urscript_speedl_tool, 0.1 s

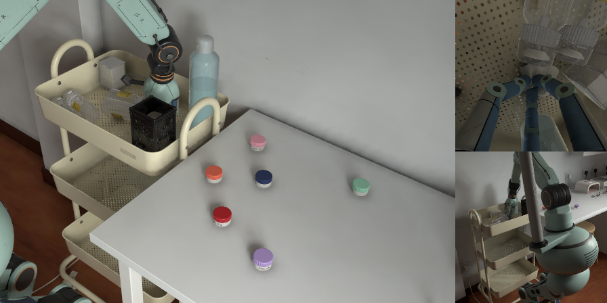R -137 832 1186, -9 98 19, 59 -10 80, 4, tips 0 -9 148, 8 6 149, -9 7 147. Base. Camera 821, 4 62 78, 100 -6 0

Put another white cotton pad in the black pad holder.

speedl(in_tool([0.002, -0.003, -0.096, 0.00, 0.00, 0.00]), a=5)
rq_move(255)
set_thumb([0.000, 0.000, 0.000])
set_index([0.000, 0.000, 0.000])
set_middle([0.000, 0.000, 0.000])
set_base([0.000, 0.000, 0.00])
